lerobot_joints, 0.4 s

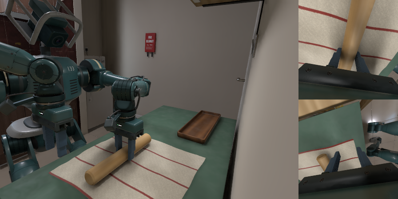R joints 130 32 -127 108 -61 70 -37, 425 -142 81, 0 0 -100, -99 -12 0, 48. L joints 85 12 -79 75 82 -99 -21, 517 27 26, 1 1 -100, -99 -13 -1, 39. Torso joints 243. Base. Camera 862 -298 330, -60 76 -25, 78 63 5
{"right_j1.pos": 129.8, "right_j2.pos": 32.1, "right_j3.pos": -126.5, "right_j4.pos": 107.9, "right_j5.pos": -60.5, "right_j6.pos": 70.0, "right_j7.pos": -37.2, "right_grip.pos": 44, "left_j1.pos": 84.8, "left_j2.pos": 12.5, "left_j3.pos": -79.0, "left_j4.pos": 75.0, "left_j5.pos": 81.9, "left_j6.pos": -98.5, "left_j7.pos": -21.3, "left_grip.pos": 36, "t1.pos": 243.2, "forward.pos": 0.0, "left.pos": 0.0, "turn_left.pos": 0.0}

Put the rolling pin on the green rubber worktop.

{"right_j1.pos": 129.8, "right_j2.pos": 32.0, "right_j3.pos": -126.5, "right_j4.pos": 107.9, "right_j5.pos": -60.5, "right_j6.pos": 70.0, "right_j7.pos": -37.3, "right_grip.pos": 44, "left_j1.pos": 84.5, "left_j2.pos": 12.5, "left_j3.pos": -79.1, "left_j4.pos": 75.0, "left_j5.pos": 81.6, "left_j6.pos": -98.2, "left_j7.pos": -21.4, "left_grip.pos": 0, "t1.pos": 243.3, "forward.pos": 0.0, "left.pos": 0.0, "turn_left.pos": 0.0}
